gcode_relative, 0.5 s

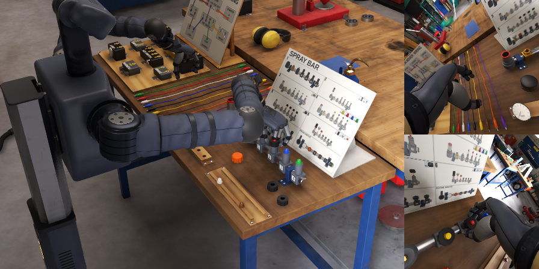R 619 -79 954, 1 0 -100, 65 -76 1, 32, tips 14 22 125, 24 69 126, 6 69 126, -10 42 56, -22 42 51. L 497 327 1061, 0 0 -100, -98 -18 0, 60, tips 15 -9 124, 24 -84 125, 6 -85 126, -10 -40 66, -21 -39 60. Base. Camera -232 -1348 1985, 35 76 -55, 89 -45 -5

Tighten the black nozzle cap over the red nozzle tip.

T1 G91 G1 X-0.4 Y-0.6 Z0.1 A0.1 B0.0 C57.6 S35.3
T1 M100 (thumb) 0.7 0.2 0.0
T1 M100 (ring) 0.2 -0.3 3.4
T1 M100 (little) -0.7 -0.1 1.2
T2 G91 G1 X0.0 Y0.0 Z0.0 A0.0 B0.0 C0.0 S60.1
